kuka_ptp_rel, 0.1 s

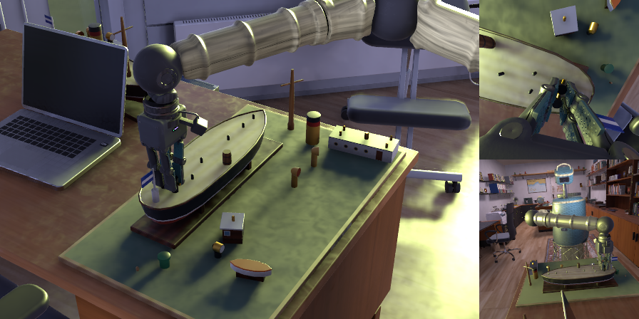R joints 99 -7 84 70 -80 -87 60, 732 338 864, 0 0 -100, -29 96 0, 14. Torso joints 494. Camera -207 948 1657, 63 -53 -56, -65 -76 -2

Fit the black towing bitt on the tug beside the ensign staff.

PTP_REL {A1 -0.04, A2 0.00, A3 0.02, A4 -0.06, A5 0.06, A6 -0.01, A7 -0.07}
GRIP(30.0)
